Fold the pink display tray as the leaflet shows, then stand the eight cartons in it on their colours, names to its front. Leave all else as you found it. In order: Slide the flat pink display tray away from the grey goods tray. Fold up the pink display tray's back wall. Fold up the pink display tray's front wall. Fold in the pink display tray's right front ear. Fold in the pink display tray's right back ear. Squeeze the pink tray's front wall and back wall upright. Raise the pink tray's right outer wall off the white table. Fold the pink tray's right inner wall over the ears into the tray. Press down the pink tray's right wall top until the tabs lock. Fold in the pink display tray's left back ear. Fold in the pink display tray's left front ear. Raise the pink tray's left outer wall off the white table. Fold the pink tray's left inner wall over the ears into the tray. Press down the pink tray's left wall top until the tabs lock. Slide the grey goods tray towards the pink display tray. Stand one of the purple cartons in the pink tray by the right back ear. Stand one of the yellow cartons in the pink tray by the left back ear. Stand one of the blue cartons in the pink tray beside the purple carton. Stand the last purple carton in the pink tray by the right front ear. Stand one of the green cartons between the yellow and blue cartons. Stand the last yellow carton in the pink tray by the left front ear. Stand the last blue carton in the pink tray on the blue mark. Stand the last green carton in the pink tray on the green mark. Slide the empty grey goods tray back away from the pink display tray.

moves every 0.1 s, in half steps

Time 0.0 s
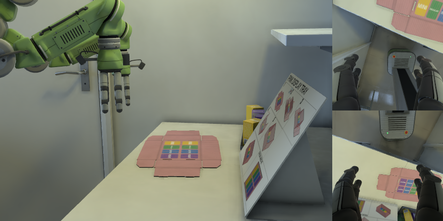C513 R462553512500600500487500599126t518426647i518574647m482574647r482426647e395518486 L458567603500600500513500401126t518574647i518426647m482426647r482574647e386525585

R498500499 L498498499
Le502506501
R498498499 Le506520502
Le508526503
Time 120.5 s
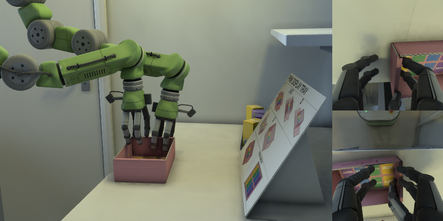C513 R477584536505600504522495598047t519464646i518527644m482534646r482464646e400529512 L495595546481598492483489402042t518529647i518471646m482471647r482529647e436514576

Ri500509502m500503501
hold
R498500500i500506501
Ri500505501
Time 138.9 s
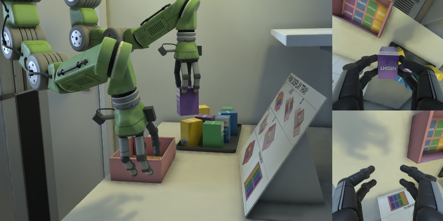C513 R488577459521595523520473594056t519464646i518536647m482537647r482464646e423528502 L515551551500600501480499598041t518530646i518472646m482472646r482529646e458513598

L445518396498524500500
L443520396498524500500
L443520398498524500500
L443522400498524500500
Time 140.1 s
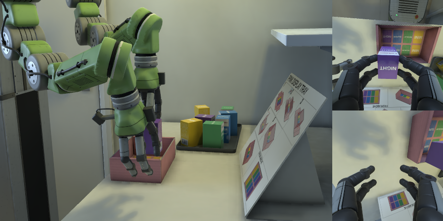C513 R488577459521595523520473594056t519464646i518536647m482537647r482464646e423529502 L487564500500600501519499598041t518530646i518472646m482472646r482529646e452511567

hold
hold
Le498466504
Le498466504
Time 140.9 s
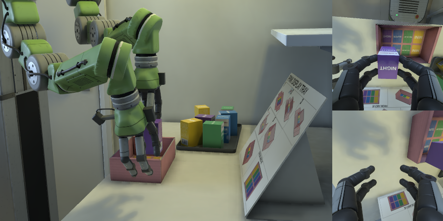C513 R488577459521595523520473594056t519464646i518536647m482537647r482464646e423529502 L487564500500600501519500598041t518530646i518472646m482472646r482529646e452507568

L496510506498498498500
L496526506
L500544502
L502558496
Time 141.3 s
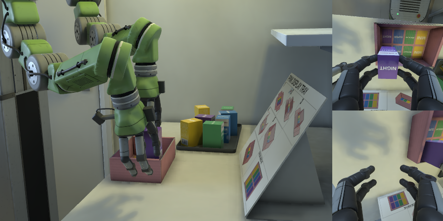C513 R488577459521595523520473594056t519464646i518536647m482537647r482464646e423529502 L487572500500600500518500598041t518530646i518472646m482472646r482529646e451510569

L504560492500500500500
L504548492
L504530496
hold
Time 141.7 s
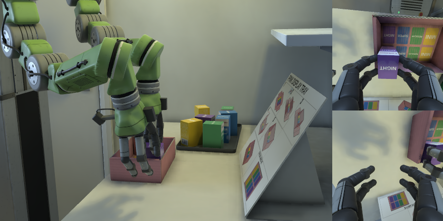C513 R488577459521595523520473594056t519464646i518536647m482537647r482464646e423529502 L488581498500600501518499598041t518530646i518472646m482472646r482529646e452511567

hold
hold
hold
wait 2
L498496502
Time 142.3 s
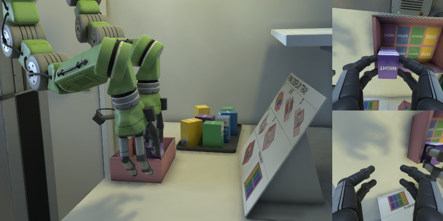C513 R488577459521595523520473594056t519464646i518536647m482537647r482464646e423529502 L488581498500600500518500598041t518530646i518472646m482472646r482529646e452512567

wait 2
L498498504
Lt500495499i500506499m500507499r500493499
Lt500498500i500502500m500502500r500498500
L498500502t500501500i500499500m500499500r500501500
Lt500502500i500499500m500499500r500501500
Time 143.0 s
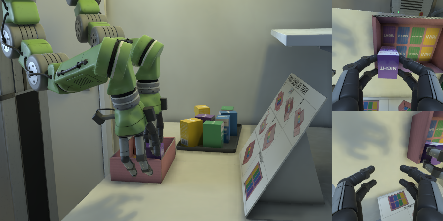C513 R488577459521595523520473594056t519464646i518536647m482537647r482464646e423529502 L488581498500600500518500598043t518530647i518471647m482471647r482530646e452512567

L498500504t500502500i500498500m500498500r500502500
L498500504t500502500i500498500m500498500r500502500
Lt500504500i500494500m500494500r500505500
L498502502r500504500
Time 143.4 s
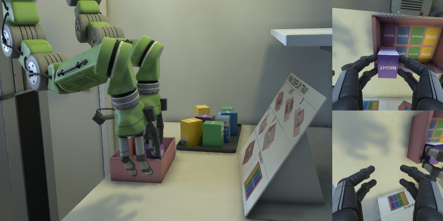C513 R488577459521595523520473594056t519464646i518536647m482537647r482464646e423529502 L488581498500600500518500598049t518533647i518469647m482468647r482533646e452512567

L498498502
L498478502
L500460506500504500500
L507460518502524498500
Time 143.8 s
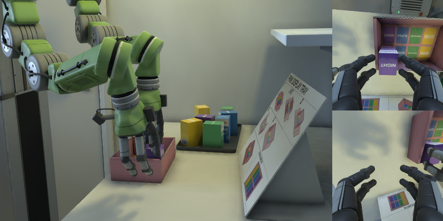C513 R488577459521595523520473594056t519464646i518536647m482537647r482464646e423529502 L488578499500600500519500598055t518536646i518465647m482464647r482535646e452511567

L515468536504544496500
L530470565506564496500
L541468591508578496500
L546470609510584496500
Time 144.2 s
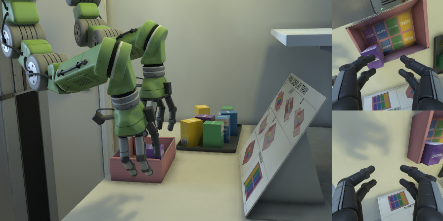C513 R488577459521595523520472594056t519464646i518536647m482537647r482464646e423529502 L494572508504600502553496585055t518536646i518465647m482464647r482535646e452515576

L546476617512588496500
L536490619514592496500e492546566
Re502504498 L526506617516596497500e484554563
L528514615520598497500
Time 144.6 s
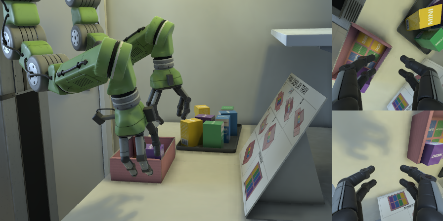C513 R488577459521595523520473594056t519464646i518536647m482537647r482464646e423529502 L503569536510599506596489524055t518536646i518465647m482464647r482535646e449525591

L538512613522598497500
L548510611522598499500
L549508604522596501500
L545506591524588503500
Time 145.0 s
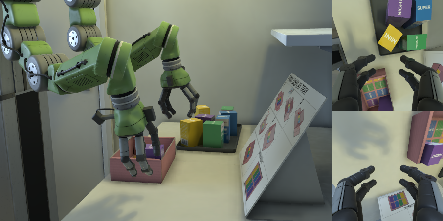C513 R488577459521595523520473594056t519464646i518536647m482537647r482464646e423529502 L511570556517598510591489460055t518536646i518465647m482464647r482535646e448534602

L536508571522574501500
L521506543516556501500
L509506524512538502500
L502504510506520500500
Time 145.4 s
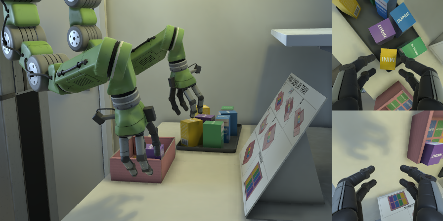C513 R488577459521595523520473594056t519464646i518536647m482537647r482464646e423529502 L518572569521597514559499419055t518536646i518465647m482464647r482535646e448537605

hold
hold
hold
hold
L498512502
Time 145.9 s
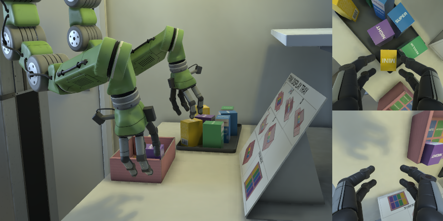C513 R488577459521595523520473594056t519464646i518536647m482537647r482464646e423529502 L519573570522597514556499417055t518536646i518465647m482464647r482535646e447538605

L498524500500502500500
L498528500
L498528502
L500526502500500500500
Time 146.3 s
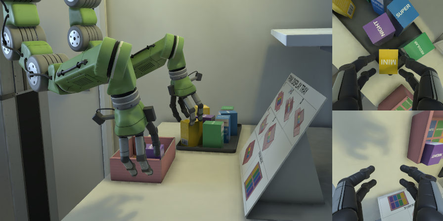C513 R488577459521595523520473594056t519464646i518536647m482537647r482464646e423529502 L519579569522597514556500417055t518536646i518465647m482464647r482535646e446540606

L500524502
L498514502
hold
hold
Lt500497500i500503500m500503500r500497500
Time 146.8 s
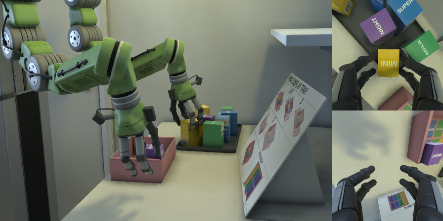C513 R488577459521595523520473594056t519464646i518536647m482537647r482464646e423529502 L519582569522597514556500417055t518536646i518465647m482464647r482535646e446541606

L500498500t500492500i500508500m500509500r500492500
Lt500498500i500503500m500503500r500497500
L500500500t500495499i500509498m500509498r500492499
Lt500497500i500504500m500504500r500497500
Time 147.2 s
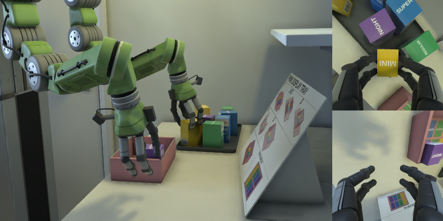C513 R488577459521595523520473594056t519464646i518536647m482537647r482464646e423529502 L519582569522597514556500417045t518531646i518470646m482470647r482530646e446541606

L500496502t500495500i500505500m500505500r500500501
L498482502500496500500t500499500i500503500m500503500r500497500
L498468502500488500500t500495499i500508498m500509498r500490498
L496464498500470500500t500494498i500510497m500510497r500488497
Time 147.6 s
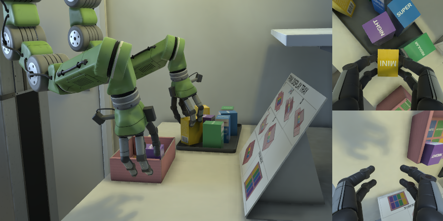C513 R488577459521595523520473594056t519464646i518536647m482537647r482464646e423529502 L519579569521597515559500419043t518530647i518471647m482471647r482530647e447539605

L494462494500448500500
L489454484500428500500i500509498
L485446476500416500500
L477444467500412500500
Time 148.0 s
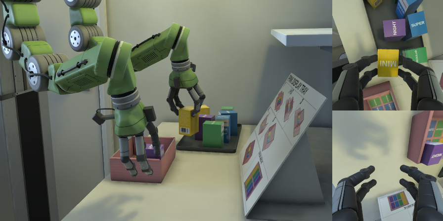C513 R488577459521595523520473594056t519464646i518536647m482537647r482464646e423529502 L517569566511597523590500456041t518529646i518472646m482472646r482529646e452529599

L471448459500412500500
L464458453500410500500
L460468445500406500500
Re502502498 L458480441500406500500e519414467
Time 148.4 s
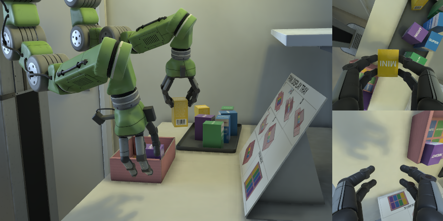C513 R488577459521595523520473594056t519464646i518536647m482537647r482464646e423529502 L509560555495597525598500522041t518529646i518472646m482472646r482529646e457509592

L458492437500406500500e517440469
L458504437498406500500e513478474
L460512439498408500500e509500482
L464514449498416500500e504508488
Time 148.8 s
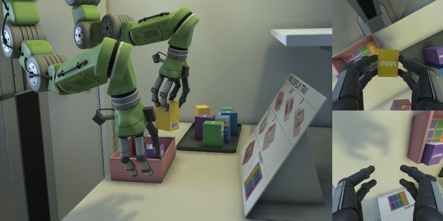C513 R488577459521595523520473594056t519464646i518536647m482537647r482464646e423530502 L501560542481597518567500574041t518529646i518472646m482472646r482529646e459502586

Re502494498 L471516461500426500500e500516494
L481516475500444500500
L490512488498462500500
L494506498498478500500
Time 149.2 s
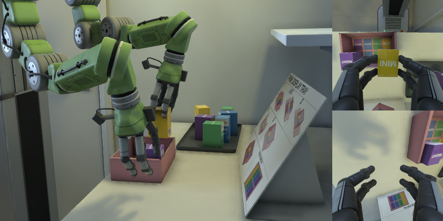C513 R488577459521595523520473594056t519464646i518536647m482537647r482464646e423529502 L496564533475597506522499597041t518529646i518472646m482472646r482529646e458504586

L498502502
hold
hold
L496500502
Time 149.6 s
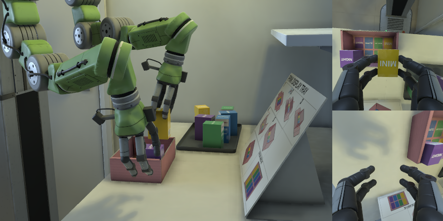C513 R488577459521595523520473594056t519464646i518536647m482537647r482464646e423529502 L496564533475597505518500598041t518529646i518472646m482472646r482529646e458504587

L494504502500502500500
L496516502
L498530504
L502548506
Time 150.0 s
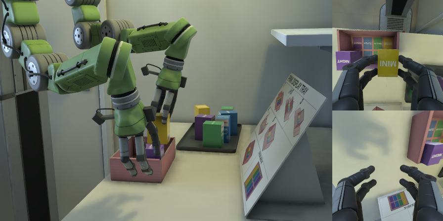C513 R488577459521595523520473594056t519464646i518536647m482537647r482464646e423529502 L495568533475597505519500598041t518529646i518472646m482472646r482529646e458506586

L506560510
L508556510
L506540508
L502520504
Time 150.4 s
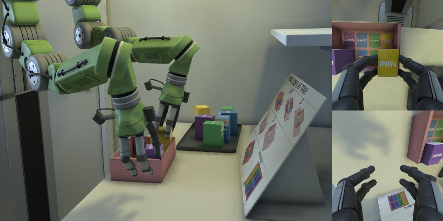C513 R488577459521595523520473594056t519464646i518536647m482537647r482464646e423529502 L497580535474596506519500598041t518529646i518472646m482472646r482529646e459512587

L498506504
hold
hold
Lt500496499i500506499m500507499r500492498
L498500502t500499500i500502500m500502500r500497500
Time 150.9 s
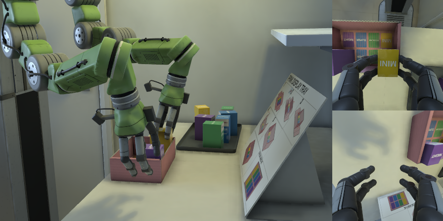C513 R488577459521595523520473594056t519464646i518536647m482537647r482464646e423529502 L497580535475597505519500598041t518529646i518472646m482472646r482529646e459513587

L498502502t500501500i500499500m500499500r500501500
Lt500501500i500499500m500499500
L498500502t500502500i500498500m500498500r500502500
L498500502t500502500i500498500m500498500r500502500
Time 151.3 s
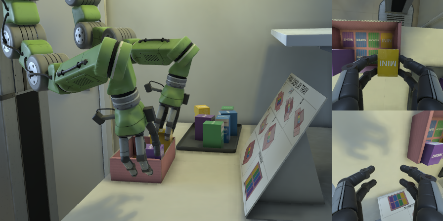C513 R488577459521595523520473594056t519464646i518536647m482537647r482464646e423529502 L497581535475597505519500598045t518531646i518470647m482470647r482531647e459513587

L500500502t500506500i500494500m500494500r500506500
L500498502t500511500i500489500m500488500r500511500
L498482504t500513500i500486500m500486500r500513500
L498464504500498500500r500510500
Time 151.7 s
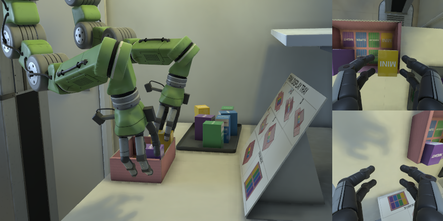C513 R488577459521595523520473594056t519464646i518536647m482537647r482464646e423529502 L497580535475597505519500598065t518541647i518461647m482460647r482540647e459512587

L504460510500492498500
L513468518504484498500i500497500
L531478535506472496500
L550482552508460492500
